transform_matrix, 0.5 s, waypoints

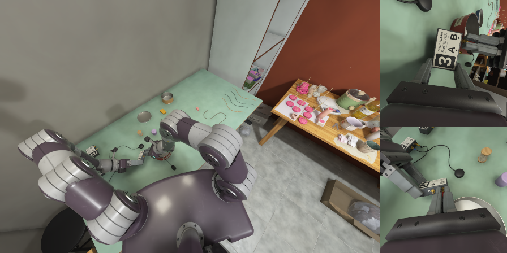R 391 165 78, 30 67 -68, 91 -42 -1, 8. L 345 232 50, 12 -73 -67, -29 -67 68, 54. Base. Camera 12 -16 843, 54 -15 -83, -26 -97 0
right matrix: 0.296 0.906 0.302 0.391 0.613 -0.423 0.667 0.165 0.732 -0.013 -0.681 0.078; gripper: 0.008
left matrix: 0.948 -0.294 0.123 0.345 -0.113 -0.671 -0.733 0.232 0.298 0.681 -0.669 0.050; gripper: 0.054
base: 0.000 0.000 0.000

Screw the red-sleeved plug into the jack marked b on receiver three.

right matrix: 0.834 0.462 0.302 0.390 0.163 -0.729 0.665 0.167 0.527 -0.505 -0.683 0.078; gripper: 0.000
left matrix: 0.946 -0.300 0.124 0.345 -0.114 -0.666 -0.737 0.232 0.304 0.683 -0.664 0.051; gripper: 0.045
